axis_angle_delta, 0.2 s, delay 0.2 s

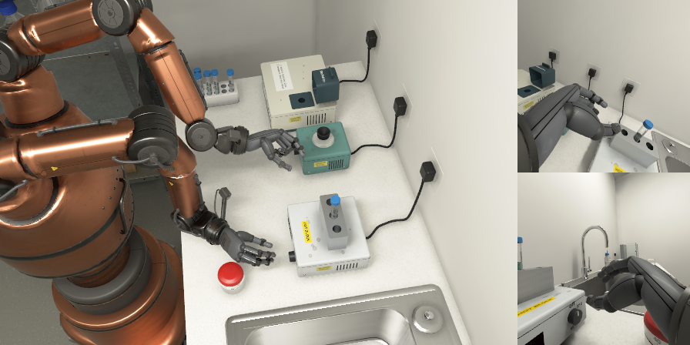R 546 -282 101, 91 -22 -36, -1 -87 49, 35, tips 13 16 105, 20 63 105, 5 63 105, -9 34 56. L 633 -136 236, 61 -68 -40, -74 -67 0, 22, tips 12 -15 104, 12 -64 105, 5 -37 62, -8 -34 56. Camera 523 -798 1118, 2 59 -81, 99 -14 -7

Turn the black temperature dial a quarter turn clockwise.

right position: 1.5 1.1 -4.5; rotation: 0.50 0.03 0.86 0.1; gripper: 3.5; thumb: 0.0 0.0 0.0; index: 0.0 0.1 0.0; middle: 0.0 0.0 0.0; ring: 0.0 0.1 -0.1
left position: -4.9 7.7 2.6; rotation: 0.23 0.28 0.93 4.9; gripper: 2.2; thumb: 0.0 0.0 0.0; index: 0.0 0.0 0.0; middle: 0.0 0.0 0.0; ring: 0.0 0.0 0.0
